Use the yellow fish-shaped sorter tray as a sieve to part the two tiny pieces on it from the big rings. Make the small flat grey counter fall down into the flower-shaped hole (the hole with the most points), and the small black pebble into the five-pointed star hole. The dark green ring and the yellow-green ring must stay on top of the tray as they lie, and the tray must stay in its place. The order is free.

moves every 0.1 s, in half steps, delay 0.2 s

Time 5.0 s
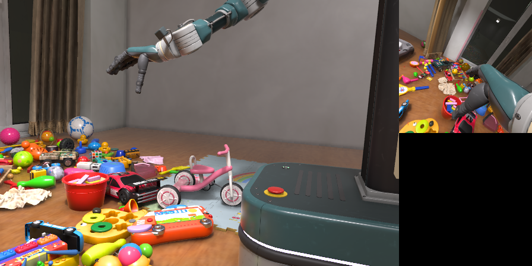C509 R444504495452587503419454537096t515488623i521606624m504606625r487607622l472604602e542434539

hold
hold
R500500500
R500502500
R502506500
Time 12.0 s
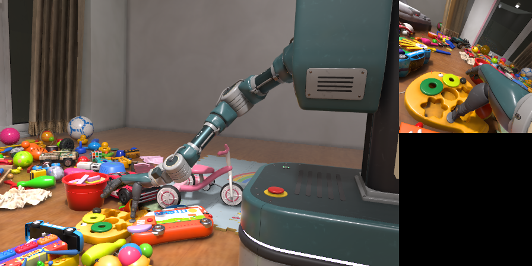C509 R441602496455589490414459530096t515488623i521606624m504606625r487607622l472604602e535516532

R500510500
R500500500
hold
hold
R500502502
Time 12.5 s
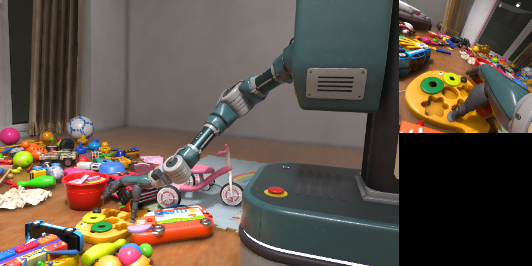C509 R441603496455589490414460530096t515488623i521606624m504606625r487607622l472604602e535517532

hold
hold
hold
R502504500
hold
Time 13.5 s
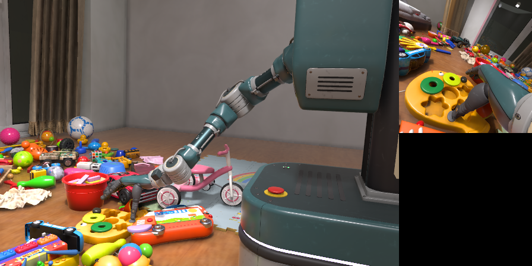C509 R441603496455589490414460530096t515488623i521606624m504606625r487607622l472604602e535517532

R487504474
R482504469
R478504468
R477504466
R482504471
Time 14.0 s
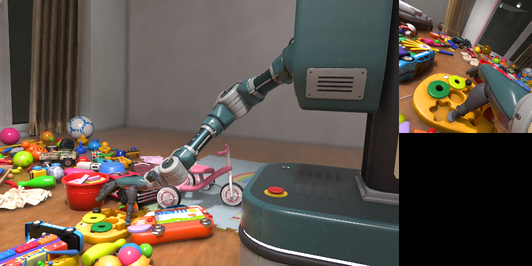C509 R438603490455589490414460530096t515488623i521606624m504606625r487607622l472604602e533518529

hold
hold
R500500500
R500500500
hold
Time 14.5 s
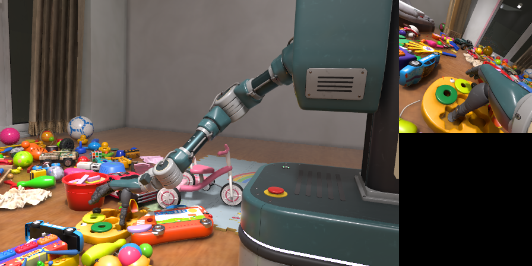C509 R435603485455589490414460530096t515488623i521606624m504606625r487607622l472604602e530520525

hold
R500486502498496498500
R499474504495494493500
R492474514489488486500
R486488525486484480500
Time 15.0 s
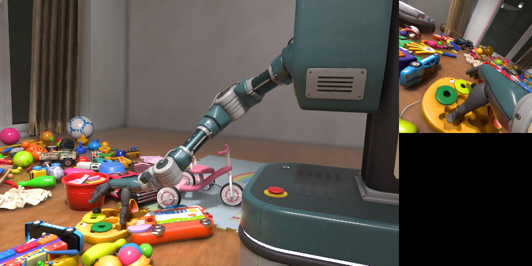C509 R435601485456589489413461529096t515488623i521606624m504606625r487607622l472604602e530519525

R482500534484482479500
R480508536483482477500
R480514536483482477500
R480514532486484480500
R486516525487486484500
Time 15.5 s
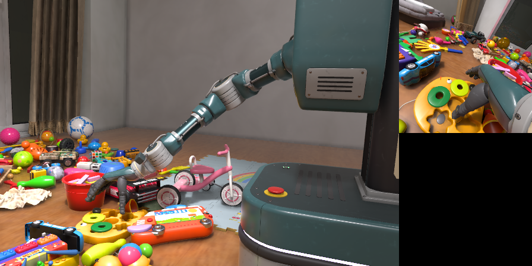C509 R431600492476593473404481520096t515488623i521606624m504606625r487607622l472604602e528510529

R493512516490490488500
R498508509495494493500
hold
hold
R504502497
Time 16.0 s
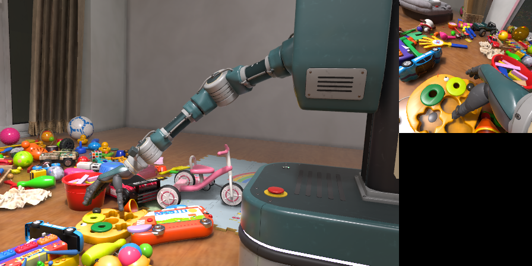C509 R429602497489592463401493512096t515488623i521606624m504606625r487607622l472604602e521507524

R504504497
R504514497
R504524497
R506528499
R506524501
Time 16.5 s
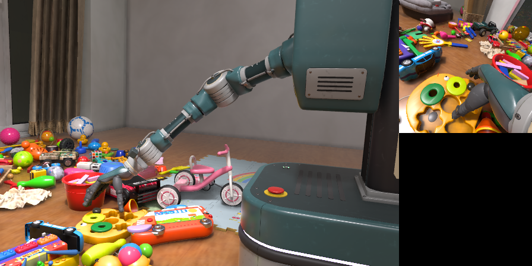C509 R429604496489592463401493512096t515488623i521606624m504606625r487607622l472604602e521507523

R513516502
R516506499
R525502503
R531502502
R533502502
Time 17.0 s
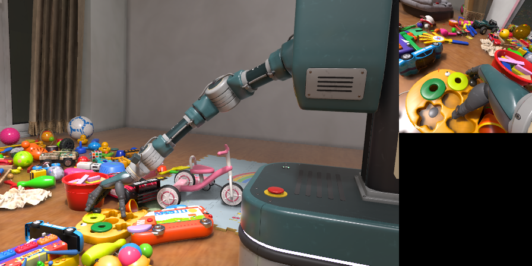C509 R431608496489592463401493512096t515488623i521606624m504606625r487607622l472604602e522511523

R533502500
R533504502
R533502502
R529502501
R523502502
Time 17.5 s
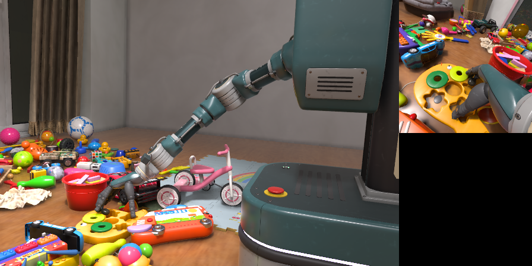C509 R439608497489592463401493513096t515488623i521606624m504606625r487607622l472604602e528511529

hold
R506502499
hold
hold
hold
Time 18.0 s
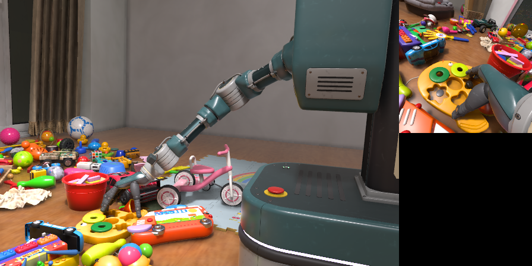C509 R443608497489592463401493512096t515488623i521606624m504606625r487607622l472604602e532511533

hold
hold
R502504498
hold
hold
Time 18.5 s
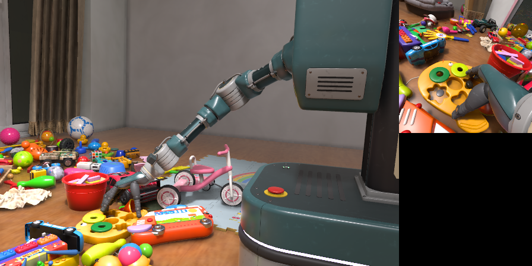C509 R443608497489592463401493512096t515488623i521606624m504606625r487607622l472604602e531511533

hold
R502484500
R504462499
R504436501501500506500
R510424500502500512500
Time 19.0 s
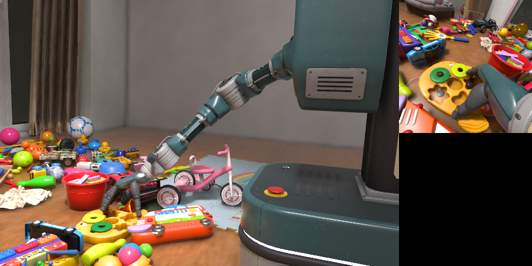C509 R443606497489592463401493512096t515488623i521606624m504606625r487607622l472604602e531510533

R520420496501500516500e529458537
R529424493501500518500e535464536
R531438492501500514500e532474529
R528454495500500510500e526484520
R518476499e507488507
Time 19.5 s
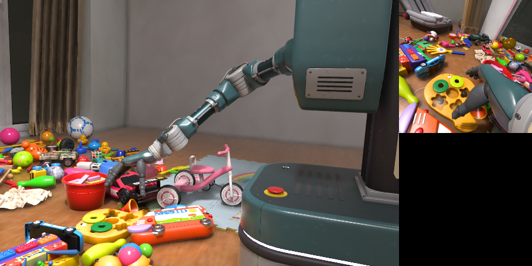C509 R446586496478591465403481513096t515488623i521606624m504606625r487607622l472604602e539500543

Re491490498
R502502500500498502500
R500504498
hold
hold
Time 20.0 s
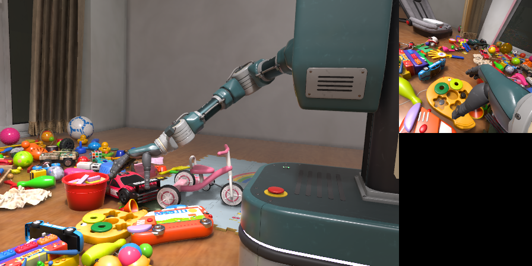C509 R449581496475590466403478512096t515488623i521606624m504606625r487607622l472604602e545498547

hold
hold
hold
hold
hold
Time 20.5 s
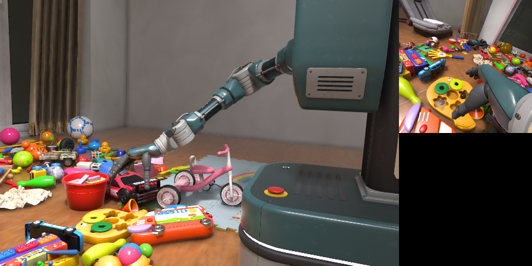C509 R449581496475590465403478512096t515488623i521606624m504606625r487607622l472604602e545499547

hold
hold
hold
hold
hold
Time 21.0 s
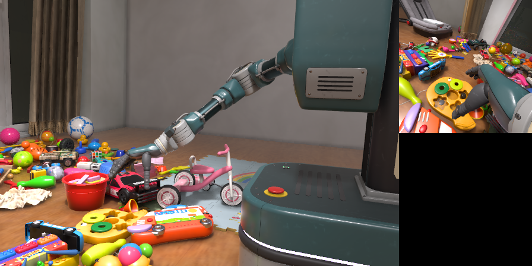C509 R449581496475590465403478512096t515488623i521606624m504606625r487607622l472604602e545499547

hold
hold
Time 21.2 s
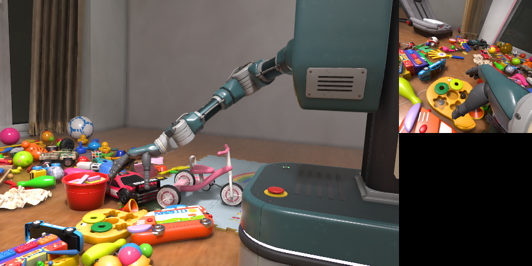C509 R449581496475590465403478512096t515488623i521606624m504606625r487607622l472604602e545499547

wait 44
R502502502
hold
hold
hold
hold
hold
hold
hold
hold
hold
hold
R500502498
hold
hold
hold
hold
hold
hold
hold
R502504500
hold
R500502500
hold
hold
hold
hold
hold
hold
hold
hold
hold
hold
hold
hold
hold
hold
hold
hold
hold
hold
hold
hold
hold
hold
hold
hold
hold
hold
hold
hold
hold
hold
R502502500
hold
hold
hold
hold
hold
hold
hold
hold
hold
R500502500
hold
R502502502
hold
hold
hold
hold
hold
hold
hold
hold
hold
hold
hold
hold
hold
R500502498
hold
hold
hold
hold
hold
hold
hold
hold
hold
hold
R502502500
hold
R502502502
done
